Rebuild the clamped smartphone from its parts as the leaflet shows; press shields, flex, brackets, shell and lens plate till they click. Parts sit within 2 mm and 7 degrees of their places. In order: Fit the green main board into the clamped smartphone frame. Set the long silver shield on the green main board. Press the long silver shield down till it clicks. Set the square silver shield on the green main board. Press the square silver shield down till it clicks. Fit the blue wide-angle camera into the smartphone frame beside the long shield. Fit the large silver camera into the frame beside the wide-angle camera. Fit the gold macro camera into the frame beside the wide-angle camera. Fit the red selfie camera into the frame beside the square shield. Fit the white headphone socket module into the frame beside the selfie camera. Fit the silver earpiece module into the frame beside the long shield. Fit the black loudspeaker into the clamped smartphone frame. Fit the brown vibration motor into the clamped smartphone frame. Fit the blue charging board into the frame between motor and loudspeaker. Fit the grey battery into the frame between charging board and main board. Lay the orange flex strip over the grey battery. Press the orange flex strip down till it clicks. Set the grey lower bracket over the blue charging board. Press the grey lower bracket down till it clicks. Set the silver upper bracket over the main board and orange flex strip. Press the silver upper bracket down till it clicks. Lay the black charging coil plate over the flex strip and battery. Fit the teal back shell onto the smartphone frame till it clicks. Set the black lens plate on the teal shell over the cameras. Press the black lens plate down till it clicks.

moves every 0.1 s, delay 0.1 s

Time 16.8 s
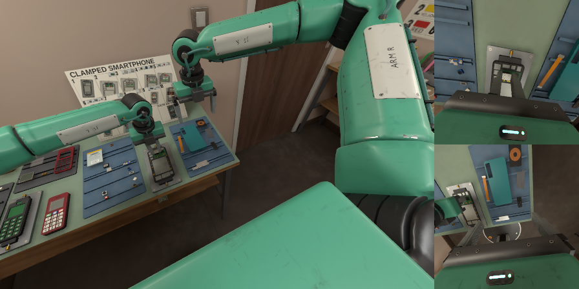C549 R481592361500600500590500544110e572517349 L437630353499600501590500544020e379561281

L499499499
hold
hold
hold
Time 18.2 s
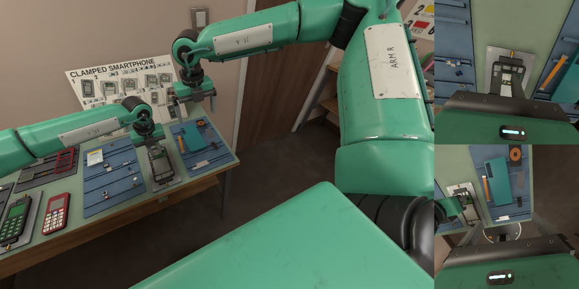C549 R481592361500600500590500544110e573517349 L437632353500600501590500544021e379562281

L500498499
L500493499
L500491498
hold
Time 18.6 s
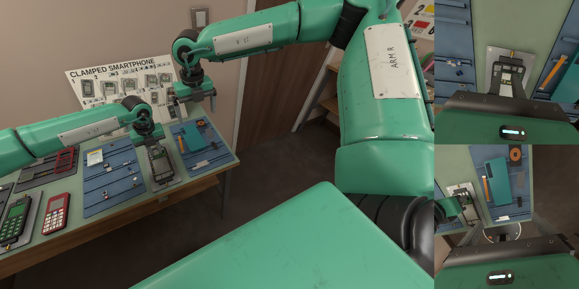C549 R481592361500600500590500544110e573517349 L437631353500600500590500544023e379562281

hold
L500499499500500500477
hold
hold
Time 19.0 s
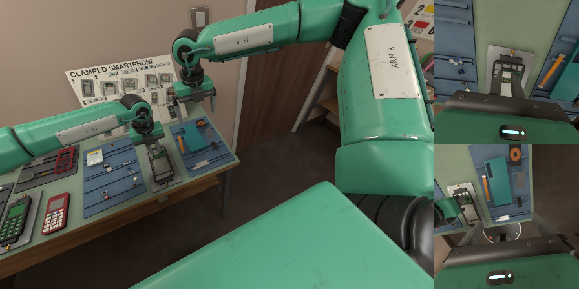C549 R481592361500600500590500544110e573517349 L437630353500600500590500544008e379561281

hold
L500500498
L500502498
L500504499
L500505499
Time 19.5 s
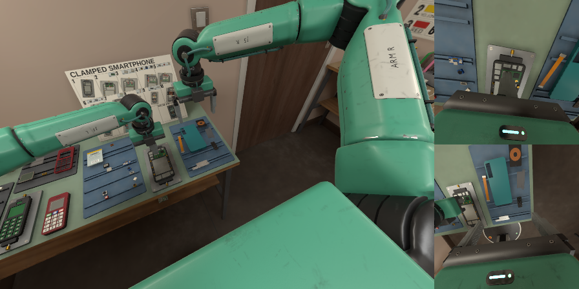C549 R481592361500600500590500544110e573517349 L437631353500600500590500544000e379562281

L500506499
L500507499
L500509499
hold
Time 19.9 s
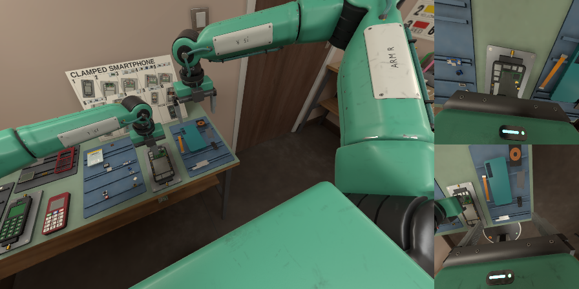C549 R481592361500600500590500544110e573517349 L437632353500600501590499544000e379562282

L500507499
L500503499
L500499499
L500498499
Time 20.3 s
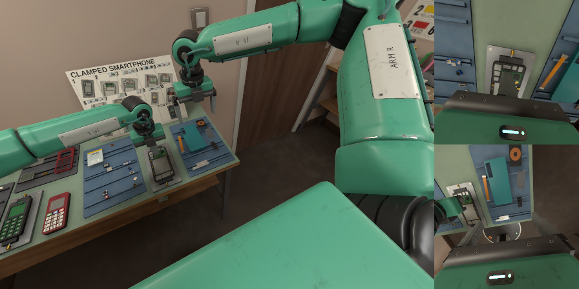C549 R481592361500600500590500544110e572517349 L437632353500600500590500544000e379562282

hold
L500498498
hold
hold
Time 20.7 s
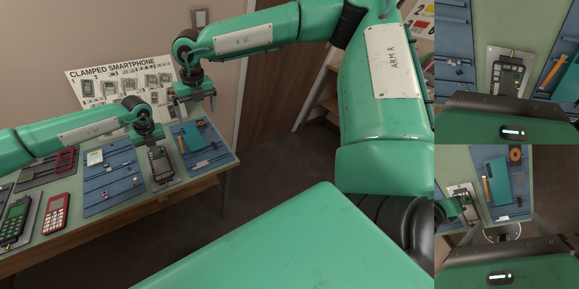C549 R481592361500600500590500544110e573517349 L437631353500600500590500544000e379562281

hold
L500494499
L498489498500502500500
L487487493500514500500
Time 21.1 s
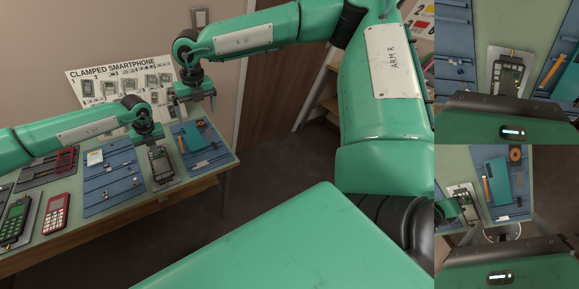C549 R481592361500600500590500544110e573517349 L437630353500600500590500543000e379562281

L475488488500527500523
L465491484500536500500
L459494481500542500500e475494475
L457497480500544500500
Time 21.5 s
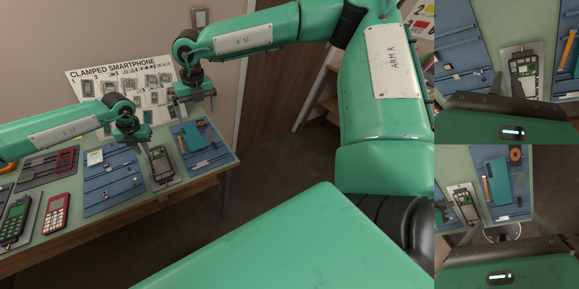C549 R481592361500600500590500544110e573517349 L425626347500600501600500500023e372559274

L461499481500542500500
L475500487500527500500
L491499495500510500500
hold
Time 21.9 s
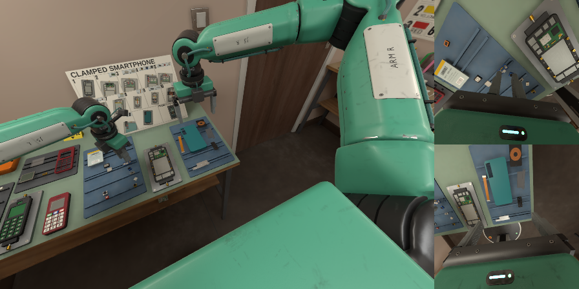C549 R481592361500600500590500544110e573517349 L412626341501600501588500453023e362558263

hold
hold
hold
L492501495500484501500
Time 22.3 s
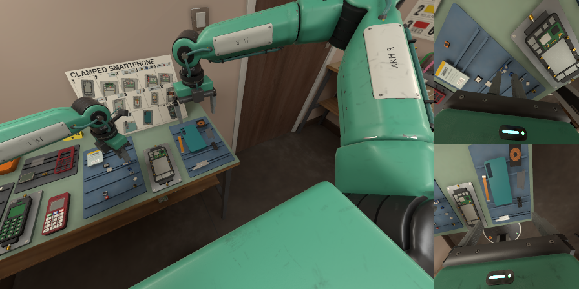C549 R481592361500600500590500544110e573517349 L412625341501600501588500453023e362558263

L482504490500467501500
L475506487500456500500
L472506486500450500500e488503481
L474505486500453500500e489501482
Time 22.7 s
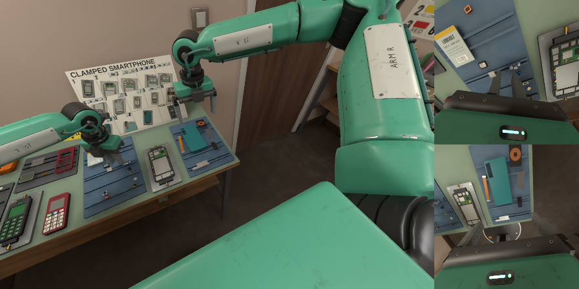C549 R481592361500600500590500544110e573517349 L402629337500600500599500513023e357560256

L479505489500462500500e492503486
L489507493500478500500e496505493
L497508498e500503500
L500506499e502504503
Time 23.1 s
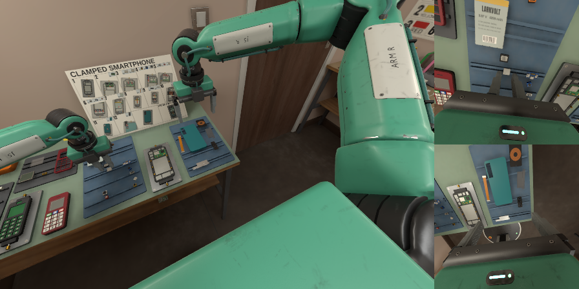C549 R481591361500600500590500544110e573517349 L396630334500600500588500548023e355559252

L501501500500500500500
hold
hold
L501501499
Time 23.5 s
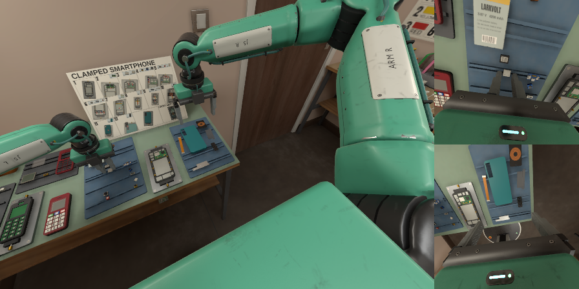C549 R481593361500600500590500544110e573518349 L396633334500600500588500548023e355562252

L501504499
L501505499
L501504499
hold
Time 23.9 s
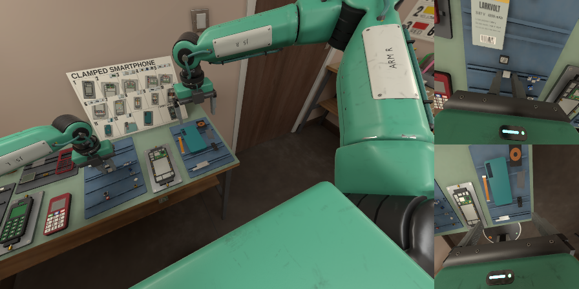C549 R481593361500600500590500544110e573518349 L396635334500600500588500548023e355563252

L500500498
L500500499500500500488
hold
L501499499
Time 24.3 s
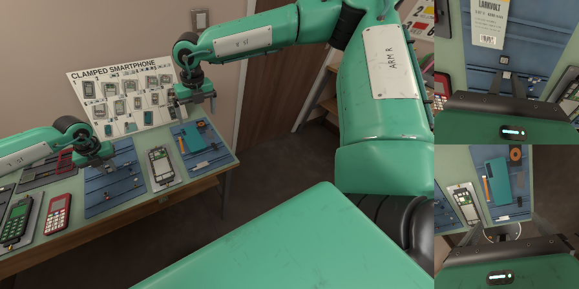C549 R481593361500600500590500544110e573518349 L396636334500600500588500548016e355563252

hold
hold
L500499499500500500495
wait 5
L501491499
L503483500500498500500
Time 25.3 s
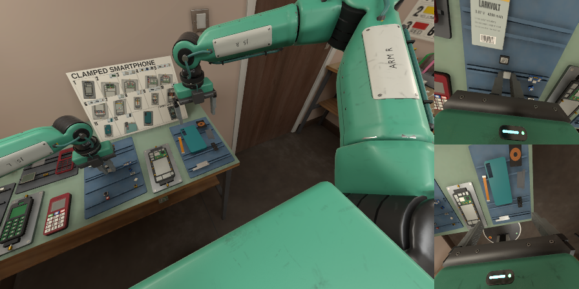C549 R481593361500600500590500544110e573518349 L396635334500600500588500548016e355562252

L515482506500487500500
L529486513500474500500
L541489519500463500500
L548492522501457500500
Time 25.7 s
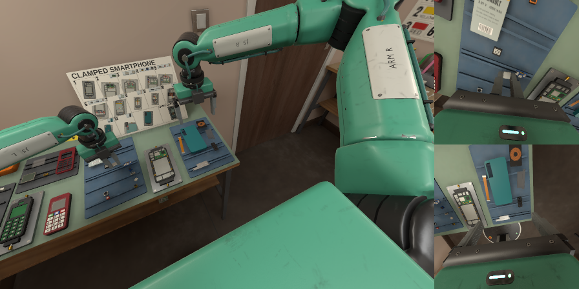C549 R481593361500600500590500544110e573518349 L405629338500600500571500570016e357561256

L550495522501456500500
L548497521501456500500e531501537
L548499521500455500500e533501535
L549501521501455500500e536502535
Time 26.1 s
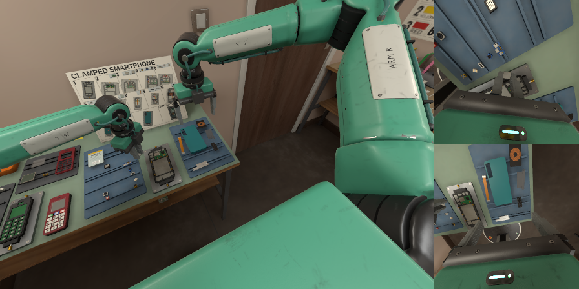C549 R481593361500600500590500544110e573518349 L426627348500600500511500599016e369561271

L542505519501461500500
L535507515501468500500
L519508508501482500500
L505508501501494500500
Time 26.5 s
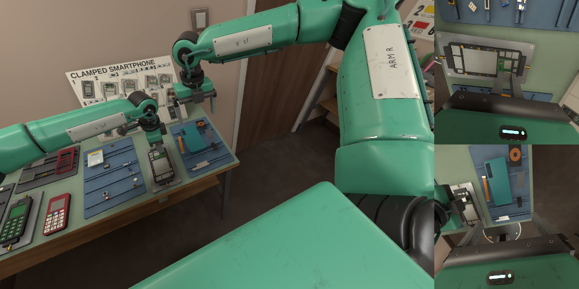C549 R481593361500600500590500544110e572517349 L443630355500600500459500591016e383562284

hold
L499501498
hold
hold
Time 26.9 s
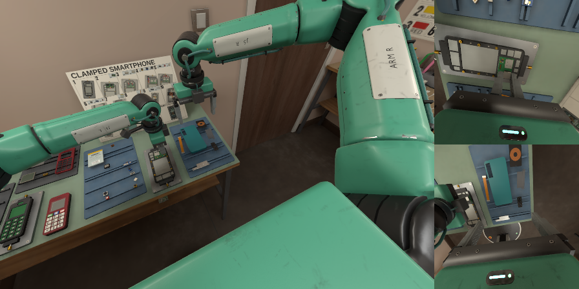C549 R481593361500600500590500544110e573517349 L444632356500600501457499590016e384563285

L500501499
L501503499
L501503499
L500502499
